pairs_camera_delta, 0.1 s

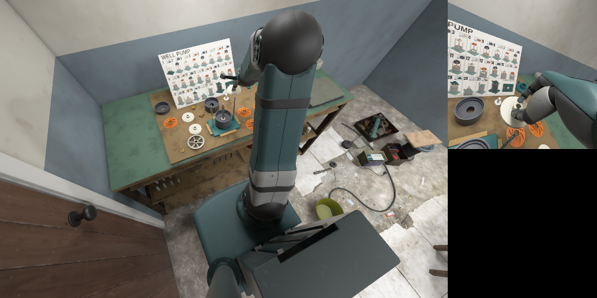R 52 -313 837, -25 29 92, 28 -89 35, 9, tips 15 28 124, 16 59 125, 6 45 64. Base. Head -24 60. Camera 797, 0 -50 -86

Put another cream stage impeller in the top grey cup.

position x=-32 y=+28 z=-32 rotation rx=-0.5 ry=-1.8 rz=-3.0 grip=-9 thumb thumb_x=+0 thumb_y=+5 thumb_z=-1 index index_x=+1 index_y=-4 index_z=-1 middle middle_x=+0 middle_y=+0 middle_z=+0 | base forward=+0 left=+0 turn_left=+0.0
